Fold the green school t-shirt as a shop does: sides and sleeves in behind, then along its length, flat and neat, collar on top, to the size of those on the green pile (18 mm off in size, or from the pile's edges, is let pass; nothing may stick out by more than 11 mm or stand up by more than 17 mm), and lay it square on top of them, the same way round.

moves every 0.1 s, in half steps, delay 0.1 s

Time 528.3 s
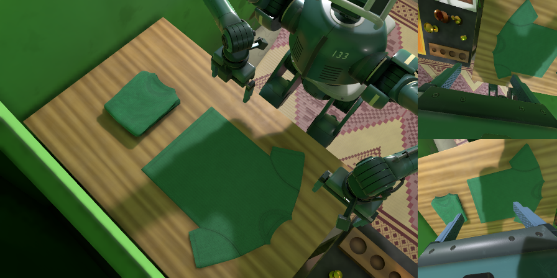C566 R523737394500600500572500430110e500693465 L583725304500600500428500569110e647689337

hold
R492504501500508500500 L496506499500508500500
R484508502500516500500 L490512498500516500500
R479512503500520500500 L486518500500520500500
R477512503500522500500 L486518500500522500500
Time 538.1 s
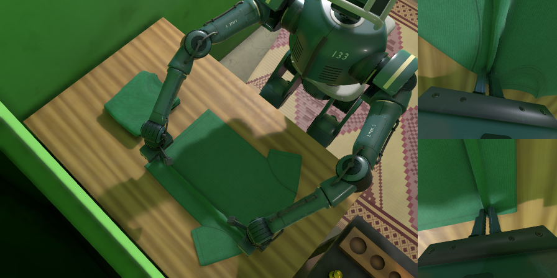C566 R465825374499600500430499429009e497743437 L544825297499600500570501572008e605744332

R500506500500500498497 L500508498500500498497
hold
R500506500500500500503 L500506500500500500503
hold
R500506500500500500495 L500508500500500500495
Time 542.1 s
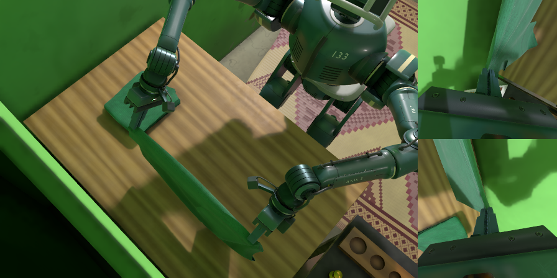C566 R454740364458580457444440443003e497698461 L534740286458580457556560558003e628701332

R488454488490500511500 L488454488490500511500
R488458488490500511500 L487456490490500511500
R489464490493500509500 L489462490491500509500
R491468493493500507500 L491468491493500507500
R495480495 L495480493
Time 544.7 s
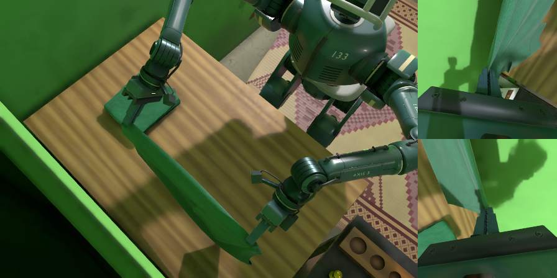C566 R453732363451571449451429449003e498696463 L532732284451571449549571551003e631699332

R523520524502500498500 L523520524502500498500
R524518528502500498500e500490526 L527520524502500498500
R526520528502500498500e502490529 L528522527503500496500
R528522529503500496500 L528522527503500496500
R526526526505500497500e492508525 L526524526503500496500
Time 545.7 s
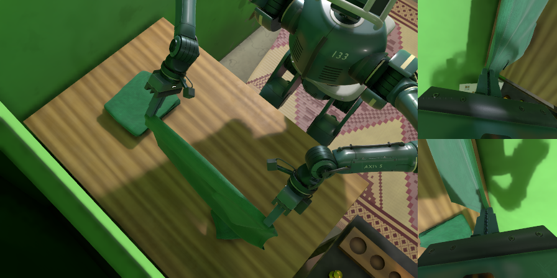C566 R466745376455576454447435445003e495697476 L546745298455576454554565554003e644699331

R526534526505500497500 L528534527505500495500
R526536528505500497500 L528536527505500497500
R528536529505500495500 L528536527505500497500
R528536529505500495500e491518519 L528538527505500495500
R528538529505500495500e487526518 L528540529505500495500
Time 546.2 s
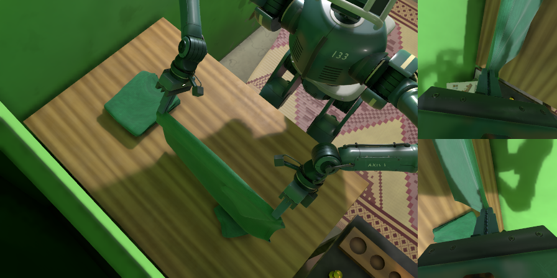C566 R473754384458580457444440443003e494699481 L553754305458580457556560557003e650701330

R526540528505500497500e489524517 L528540529505500495500
R528542529505500497500 L530542529505500495500e518524491
R528542529505500495500 L530540529505500495500e516526490
R528542531505500495500 L528542529505498495500
R528544531507500495500 L528542529505498495500
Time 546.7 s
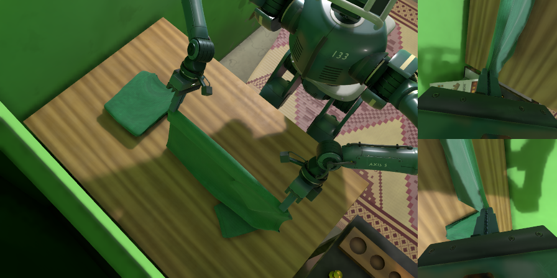C566 R481765391462583460442445440003e492704486 L560765313461584461558555560003e654706328

R528542531507500495500e492524511 L530544529505500495500
R528544529505500495500e488534514 L530544529505500495500
R528544529505500497500e490530513 L528544529505500495500e513524492
R526542530505500497500e495518509 L528542529505500495500e513532492
R528542529505500495500 L530544529505500495500
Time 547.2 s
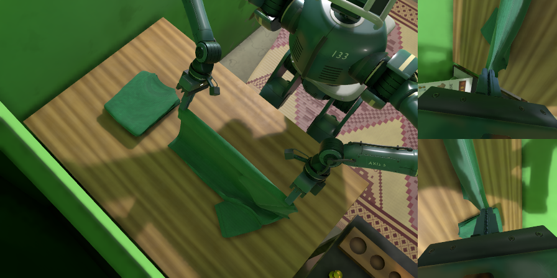C566 R488776399465587464440450438003e490710489 L568776321465587464561550562003e658710327

R528542529505500495500 L530542529505500495500
R528544531505500495500e495524507 L528542529505500495500
R528542529505500495500e493532509 L528540529505500495500
R528540529507500495500e493530507 L528540529507500495500e511526496
R526540528507502495500 L528540527507500495500e511532496
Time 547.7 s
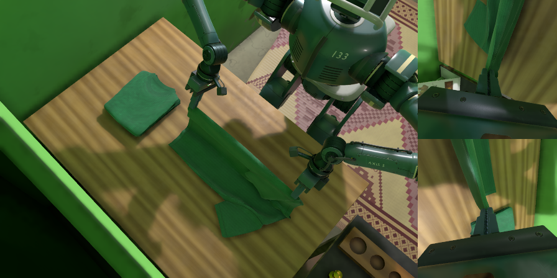C566 R496787407469590468437456436003e489716492 L575787329469590468563544564003e660716326

R526538526505500495500 L528540527505500495500e509530495
R526538528505500495500 L526538526505500495500
R524538528507500495500e495524505 L526538526505500495500
R524538526507500495500e495532503 L526538526505500495500
R524536526505500495500e497528508 L524538526505500495500
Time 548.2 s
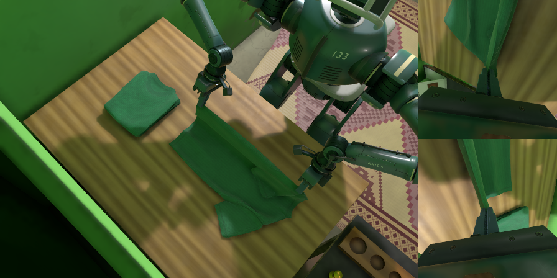C566 R503798414473593473436462434003e487721493 L582798336473592473564538566003e663723325

R524536526505500495500 L524536526507500493500e507532497
R524536526505500495500 L525534524e506530499
R525534524505500495500 L525536522505500495500e509520497
R523534524505500497500e498526502 L525534524505500495500
R521534523505500497500e497530508 L523532524505500495500
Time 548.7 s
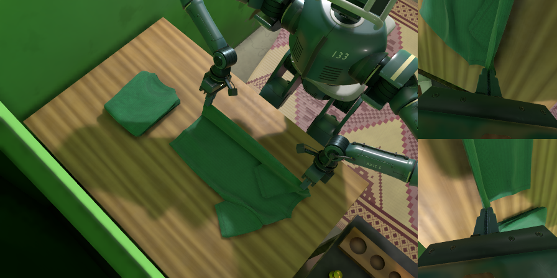C566 R509807420478595477434468432003e487727494 L589807342477595477566532568003e664729324

R521532523505500497500e499528506 L523532524505500497500e504524501
R523530524505500497500 L523530522505500497500e510528502
R523530522505500497500 L523530522e510528502
R521528521 L521528521502500498500
R519528521e499524506 L519528521
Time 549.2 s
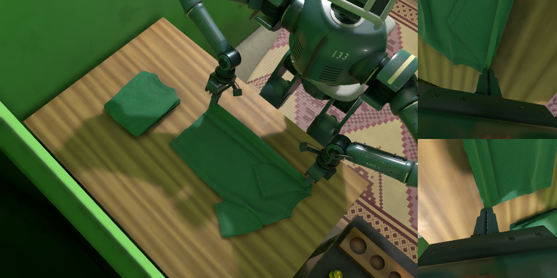C566 R515815426480596480433472431003e486734495 L595815348480596480567528569003e666735324

R519524521 L519526519500500498500
R517524519502502498500e503526509 L519524519500500498500e504522501
R516522517 L518522517502500498500e512524504
R516522517 L516520517e510520504
R514518516 L514518514e504514503
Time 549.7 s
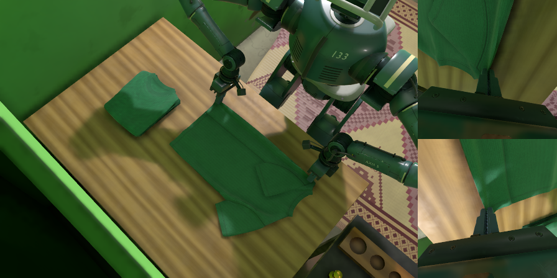C566 R520822431481596481432473431003e487740496 L600822353481596481567527569003e667740325

R509512509 L509510509e498508502
L503504505500500498500e502504498
Le498504500
hold
hold
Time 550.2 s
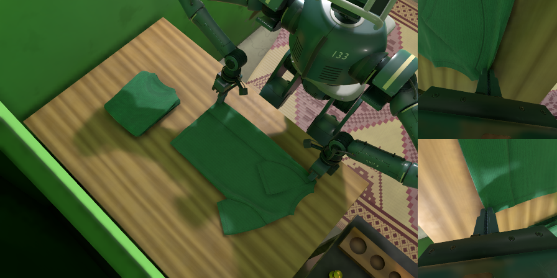C566 R521824433481596481432473431003e487741496 L601824355482596481567526569003e667742325

R500500500500500498510 L500500498500500500510
R500500502500500498508 L500500498500500500508
hold
L500500500
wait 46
R500500500500500500505 L500500500500500500505
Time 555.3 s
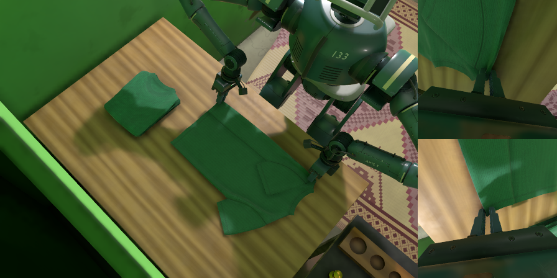C566 R521824433482597481432474431011e487741497 L601824355482596481567526569011e668742325

hold
hold
hold
L500500502502500498500
R506498503505500497500 L503498505505500497500
R509496507509500493500 L507496507507500493500
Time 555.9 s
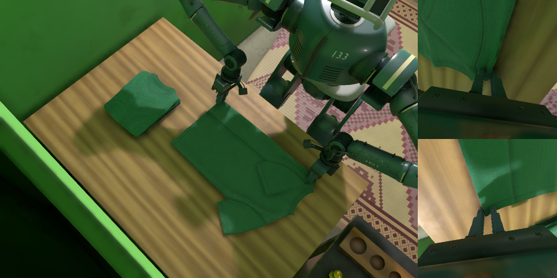C566 R521824433482597481432474431016e487741497 L601824355482597482568525569016e667742325

R511492510512500490500 L513492510510500489500
R510488512512500488500 L512490512512500488500
R512484514512500486500 L512484512514500486500
R512480514514498486504 L512480512514500486504
R509476507512498490500 L507476507510500489500
